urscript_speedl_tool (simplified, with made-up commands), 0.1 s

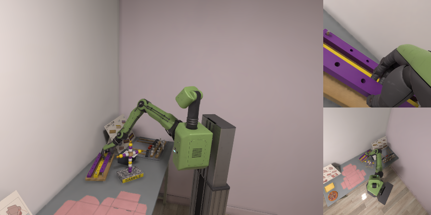R -376 808 1374, -5 100 0, -100 -5 -4, 24, tips 15 27 125, 24 66 125, 6 66 125, -10 44 55. Base. Camera 895, 2 26 96, 100 -6 0

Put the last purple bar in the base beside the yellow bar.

speedl(in_tool([0.002, -0.012, -0.001, 0.02, -0.02, 0.00]), a=5)
rq_move(231)
set_thumb([0.000, 0.000, 0.000])
set_index([0.000, 0.000, 0.000])
set_middle([0.000, 0.000, 0.000])
set_ring([0.000, 0.000, 0.000])
set_base([0.000, 0.000, 0.00])
